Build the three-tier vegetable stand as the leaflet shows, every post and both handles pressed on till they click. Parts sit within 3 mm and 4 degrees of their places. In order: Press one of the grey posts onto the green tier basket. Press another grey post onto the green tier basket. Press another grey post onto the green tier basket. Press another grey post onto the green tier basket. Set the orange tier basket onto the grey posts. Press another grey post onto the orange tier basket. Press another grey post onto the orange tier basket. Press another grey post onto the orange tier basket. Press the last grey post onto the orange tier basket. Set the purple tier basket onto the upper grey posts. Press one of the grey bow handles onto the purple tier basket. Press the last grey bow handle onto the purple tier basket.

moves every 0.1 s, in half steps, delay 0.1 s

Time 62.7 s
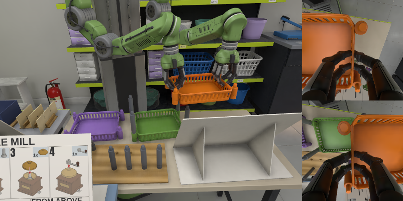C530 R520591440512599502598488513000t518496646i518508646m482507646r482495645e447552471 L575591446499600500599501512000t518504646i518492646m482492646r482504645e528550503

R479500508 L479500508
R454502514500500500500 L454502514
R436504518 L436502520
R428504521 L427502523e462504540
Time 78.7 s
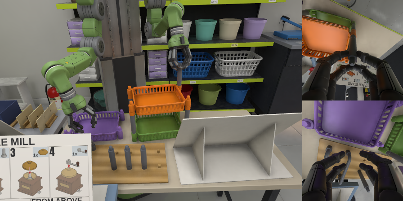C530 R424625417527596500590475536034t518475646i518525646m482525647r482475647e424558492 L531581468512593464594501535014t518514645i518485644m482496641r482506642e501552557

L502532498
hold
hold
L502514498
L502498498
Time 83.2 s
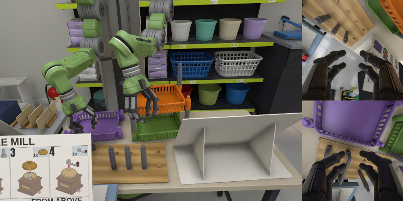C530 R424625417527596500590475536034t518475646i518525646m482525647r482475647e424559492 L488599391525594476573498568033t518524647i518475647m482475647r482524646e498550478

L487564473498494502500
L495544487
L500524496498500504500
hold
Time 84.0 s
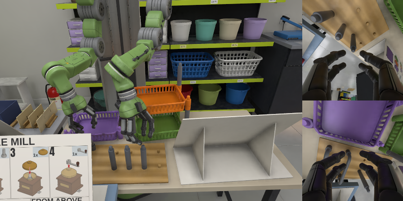C530 R424625417527596500590475536034t518475646i518525646m482525647r482475647e424559492 L485614384524594476570500572033t518524647i518475647m482475647r482524646e495547471

L504510500
L510528497
L513542493t500498499i500502499m500502499r500499500
L513542491t500494498i500509497m500509497r500492498
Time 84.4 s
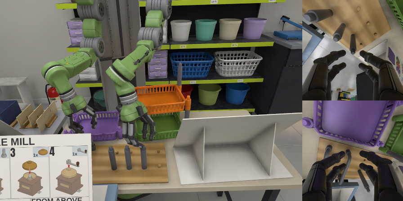C530 R424625417527596500590475536034t518475646i518525646m482525647r482475647e424559492 L486619383524594476570500572033t518524647i518475647m482475647r482524646e496546471

L513540493t500495500i500505500m500505500r500496500
L511536493t500492501i500508501m500508501r500492501e500492482
Re500496500 L506524497t500497501i500501501m500501501r500498501e499498486
Lt500490496i500516494m500516494r500484494
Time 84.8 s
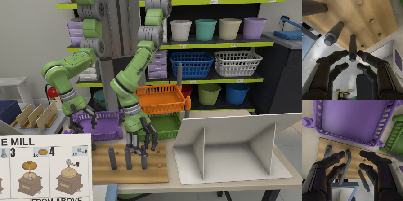C530 R424625417527596500590475536034t518475646i518525646m482525647r482475647e424559492 L488627381525594477570500572019t518517647i518482647m482483646r482518646e495544466

Lt500480489i500531483m500529484r500470484
Lt500472483i500540474m500537476r500463476
Lt500473485i500538476m500527483r500473483
Lt500472485i500540476m500527483r500473483
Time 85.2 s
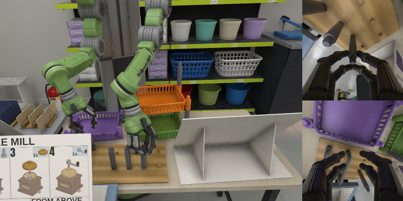C530 R424625417527596500590475536034t518475646i518525646m482525647r482475647e424558492 L488628381524594476570500572014t518515645i518485645m482495641r482505641e496544466

hold
Li500538477m500527482r500473482
L502498502
hold
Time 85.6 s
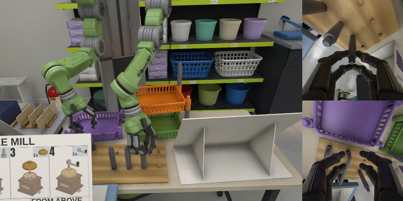C530 R424625417527596500590475536034t518475646i518525646m482525647r482475647e424558492 L488628381524594476570500572012t518514645i518486645m482495641r482505641e496544466

hold
hold
hold
L502476504i500539475
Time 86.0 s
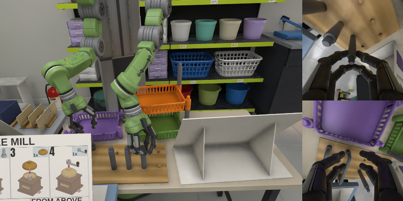C530 R424625417527596500590475536034t518475646i518525646m482525647r482475647e424558492 L489628381524594476570500572012t518513644i518485645m482495641r482505641e496544466

L497456508500504500500
L482448522500510500500
L464448541500516500500
L450448553500522498500
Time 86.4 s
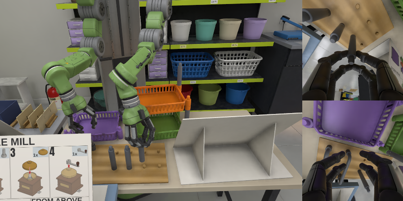C530 R424625417527596500590475536034t518475646i518525646m482525647r482475647e424558492 L486619384523594475573500568011t518513644i518485645m482495641r482505641e496548471

L442450560500524498500
L437450564500524500500
L437450564500524500500
L443448567502526500500
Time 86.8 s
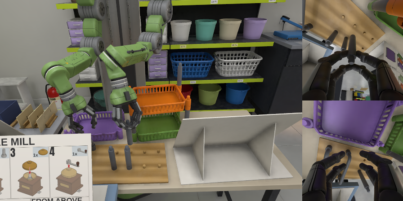C530 R424625417527596500590475536034t518475646i518525646m482525647r482475647e424558492 L473608397518594470584501554011t518513644i518486645m482495641r482505641e496554483

L449448569502526500500
L458448574502526498500t500475487
L470446579502528498500
L481444585500528500500
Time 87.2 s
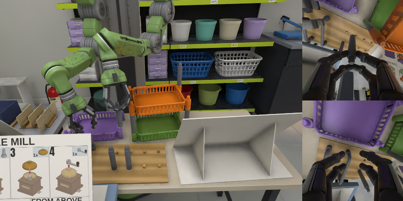C530 R424625417527596500590475536034t518475646i518525646m482525647r482475647e424558492 L462597412512594468593500535011t518513644i518486645m482495641r482505641e496556493

Re500502500 L493446588500526500500e527498555
L507448589502526500500
L515450588502526498500
L521452587502526498500
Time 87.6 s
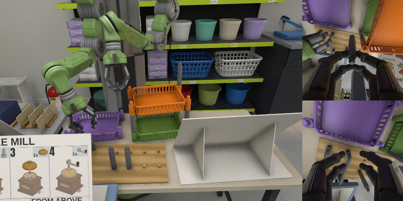C530 R424625417527596500590475536034t518475646i518525646m482525647r482475647e424558492 L461585431505594465599501516012t518513645i518486645m482495641r482505641e502557506

L523452587502524498500
L522452585502524498500
L520458576502522500500
L516478556502516500500
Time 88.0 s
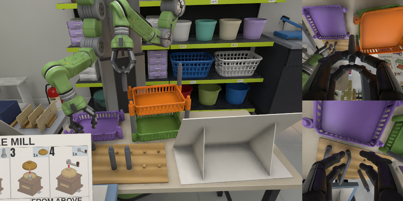C530 R424625417527596500590475536034t518475646i518525646m482525647r482475647e424559492 L466574449498594465600501497012t518513645i518486645m482495641r482505641e511555518

L511498535500510498500
L504504517500506498500
hold
hold
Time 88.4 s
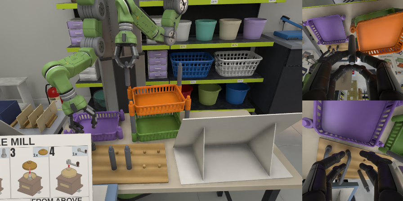C530 R424625417527596500590475536034t518475646i518525646m482525647r482475647e424559492 L468573455496594465599500490012t518513645i518486645m482495641r482505641e516554523

hold
hold
L500502502
hold
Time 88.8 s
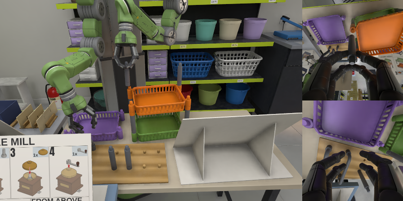C530 R424625417527596500590475536034t518475646i518525646m482525647r482475647e424559492 L467573455496594466599500490012t518513645i518486645m482495641r482505641e516554523

hold
L500500502
hold
hold
L501500512498500498500
